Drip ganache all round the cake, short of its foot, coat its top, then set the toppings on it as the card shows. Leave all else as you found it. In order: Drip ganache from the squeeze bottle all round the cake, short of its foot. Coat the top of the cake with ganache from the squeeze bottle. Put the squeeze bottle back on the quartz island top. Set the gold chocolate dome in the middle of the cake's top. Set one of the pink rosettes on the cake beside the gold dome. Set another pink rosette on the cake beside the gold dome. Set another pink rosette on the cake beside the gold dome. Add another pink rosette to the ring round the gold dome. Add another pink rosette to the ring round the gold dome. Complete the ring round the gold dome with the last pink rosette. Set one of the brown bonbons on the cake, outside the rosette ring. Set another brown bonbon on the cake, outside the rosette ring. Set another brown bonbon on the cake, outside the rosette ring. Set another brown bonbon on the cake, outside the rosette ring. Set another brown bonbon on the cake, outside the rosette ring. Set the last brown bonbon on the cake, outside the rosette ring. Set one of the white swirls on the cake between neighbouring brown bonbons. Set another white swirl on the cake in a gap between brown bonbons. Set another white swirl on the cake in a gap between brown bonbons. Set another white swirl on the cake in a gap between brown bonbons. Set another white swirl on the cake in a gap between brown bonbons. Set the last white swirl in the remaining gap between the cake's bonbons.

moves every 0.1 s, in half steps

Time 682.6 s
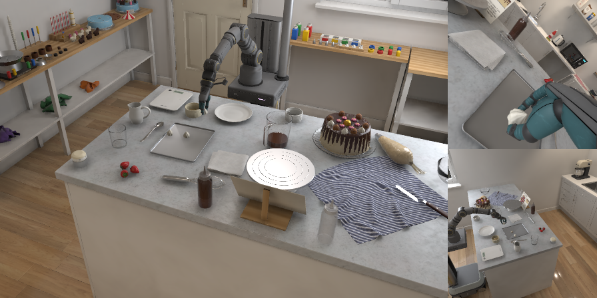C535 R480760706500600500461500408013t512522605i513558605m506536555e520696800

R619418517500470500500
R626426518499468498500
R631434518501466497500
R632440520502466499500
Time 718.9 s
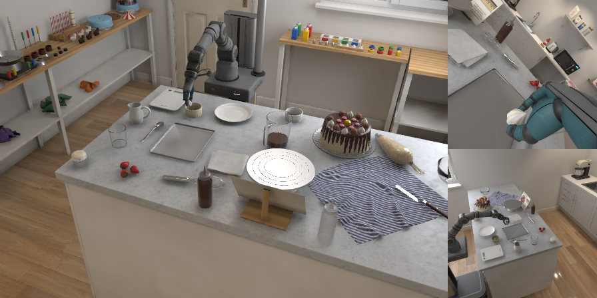C535 R462750708498600494466494406014t513521604i512557605m506537554e491697811

R628440550505460498500
R630446551505460498500
R630450551505462498500
R633454553505462498500
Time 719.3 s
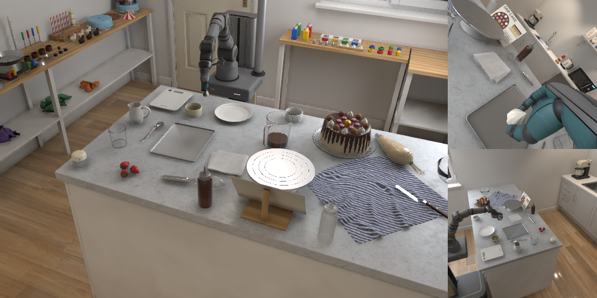C535 R482741716499600496487496401014t513521604i512557605m506537554e496689821

R633456553504464500500
R634460554504466500500
R633464553504470500500
R628468550504474498500
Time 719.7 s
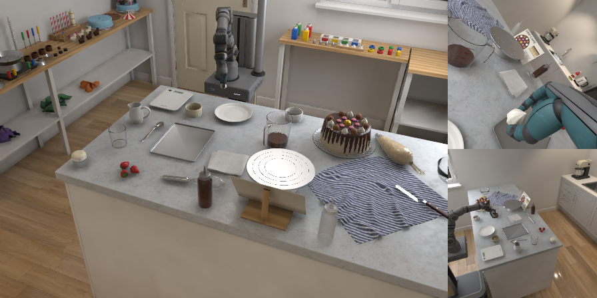C535 R503735724499600498505498400014t513521604i512557605m506537554e501685829

R609474543504480498500
R588478535502484499500
R554486524
R527492512
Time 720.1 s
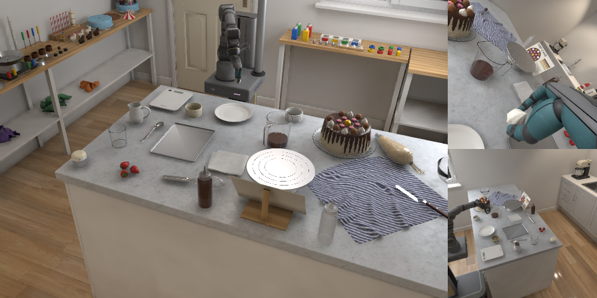C535 R518731731500600499515499401014t513521604i512557605m506537554e504683834

R509498505502498499500
hold
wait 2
R497498499
hold
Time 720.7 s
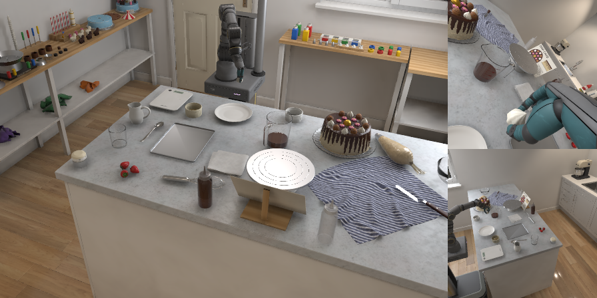C535 R520731731500600500516500401014t513521604i512557605m506537554e504683834

B500502500
B499508500
B498516500
B498525500
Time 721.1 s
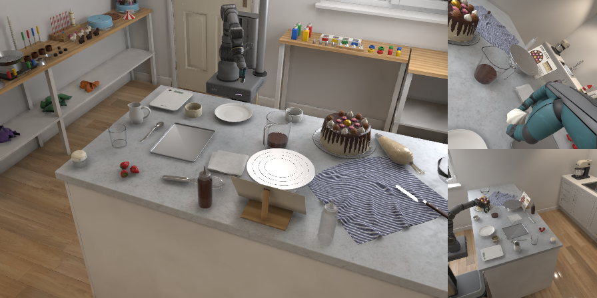C535 R524731730500600500516500401014t513521604i512557605m506537554e507683833

B497533500
B496541501
R502500499 B495548501
B495555501
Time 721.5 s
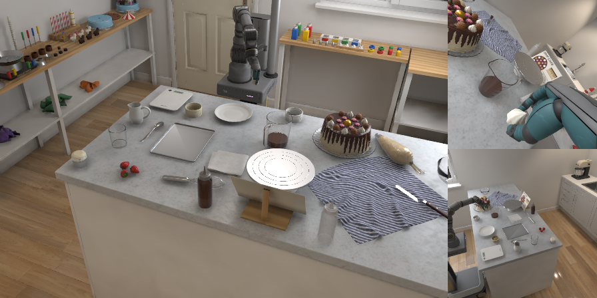C535 R542731725500600500516500401014t513521604i512557605m506537554e523683828

B495560500
B495564500
B494568500
B493570501
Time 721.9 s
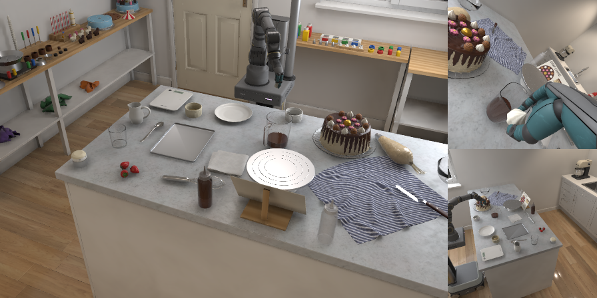C535 R568731716500600500516500401014t513521604i512557605m506537554e549683820

B493572501
B493572501
B494571500
B494569500
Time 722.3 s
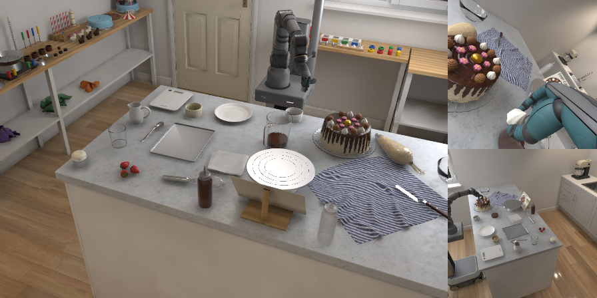C535 R598731707500600500516500401014t513521604i512557605m506537554e579683811

B494566501
B494562501
B494557501
B495551500
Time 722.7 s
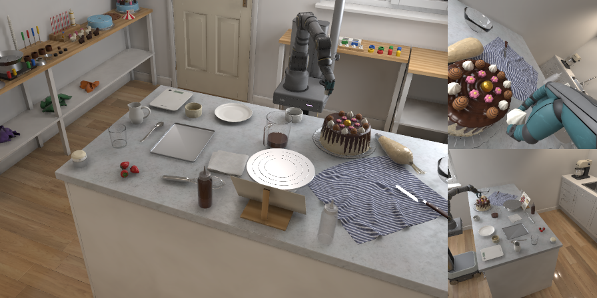C535 R624731699500600500517500401014t513521604i512557605m506537554e604683804

B496544500
B497537500
B497529501
B498520500
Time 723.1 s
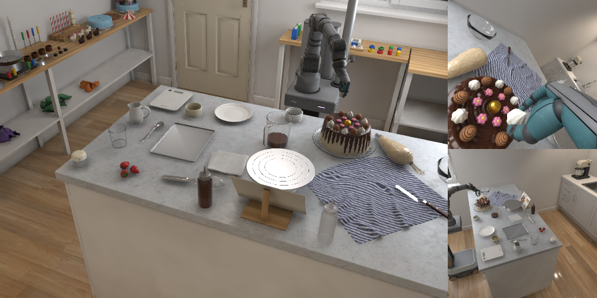C535 R638731695500600500517500401014t513521604i512557605m506537554e620683799

B499511500
hold
hold
hold
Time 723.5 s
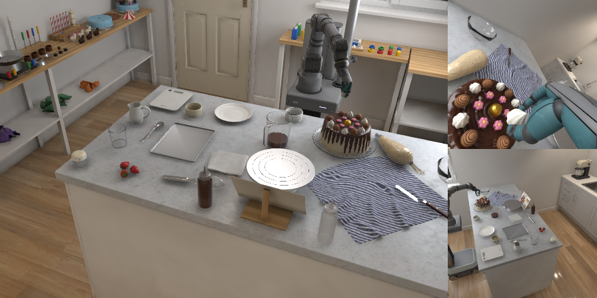C535 R639731695500600500517500401014t513521604i512557605m506537554e623683798

hold
R487518506497498499500
R473540512495496498500
R463572516490490498500
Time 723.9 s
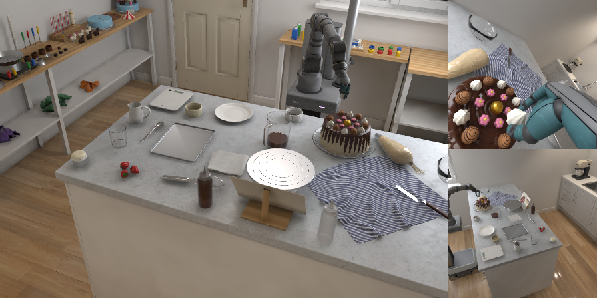C535 R637734696501600499518499402014t513521604i512557605m506537554e623683799

R462600517486486498500
R471616513486488498500
R478620510
R487602506
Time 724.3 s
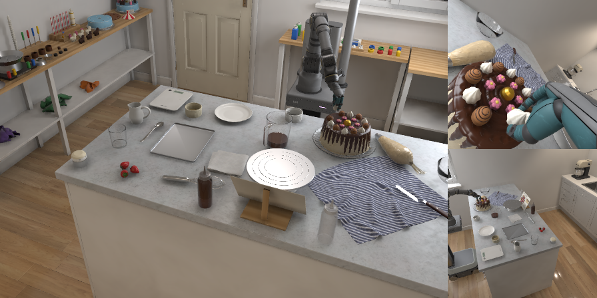C535 R633752697502600492524492403014t513521604i512557605m506537554e621682800

R493580503
R496548502
R498524501
hold
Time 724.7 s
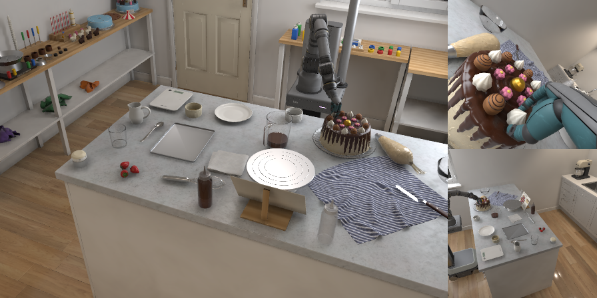C535 R633760698502600492524491403014t513521604i512557605m506537554e620683798

hold
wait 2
R497500499t500504499i501496499
R499502498t500499500i500499500
Ri500501500
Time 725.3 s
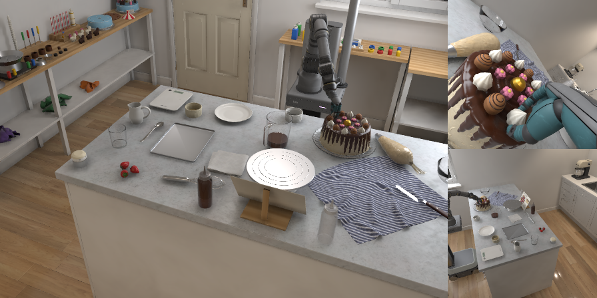C535 R633760698502600492524492403015t513520604i513558605m506537554e620683797

Rt500499500i500502500
R498488501t500498500i500503500
R498476501t500497500i500503500
R498454501i500503500m500500501
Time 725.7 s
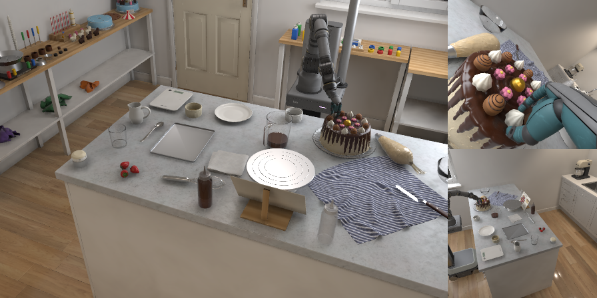C535 R633759698502600492524492403018t512518604i513561606m506537554e620683798

R500434500m500500504
R504412498504504500500m500500505
R509396496510508502500m499500505
R515392493512512503500m499500504
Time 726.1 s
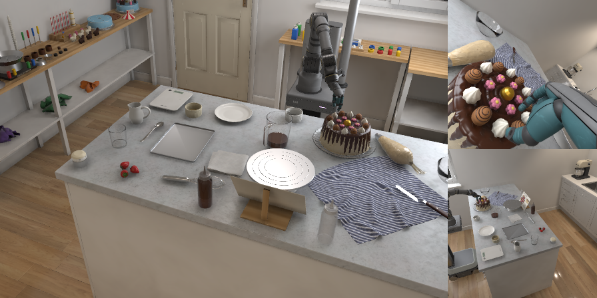C535 R633747697502600493523493403021t512516604i513563606m506537559e622682801

R519400494512514503500
R521418493510512502500
R519440494i500499500m500500501
R514462496504506500500
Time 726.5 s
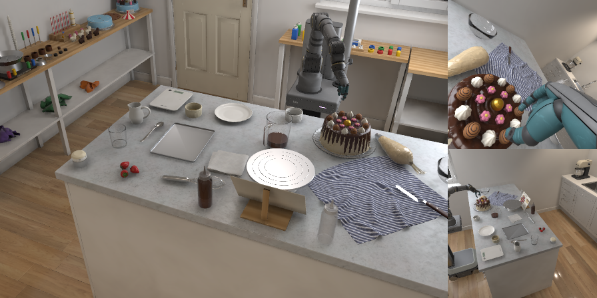C535 R637734696500600499517499401021t512516604i513563606m505537561e623683800

hold
hold
R500498500500500500500
hold
hold
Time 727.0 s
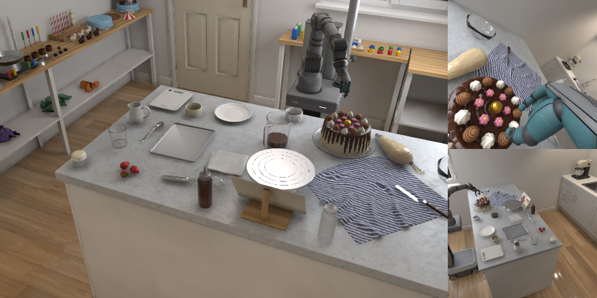C535 R638731696500600500515500401020t512516604i513562606m505537562e623683800

R504498524t500495500i500505500
R512496552t500489500i500511500
R523494586500502500500t500484500i500516500
R533492612t500485500i500514500
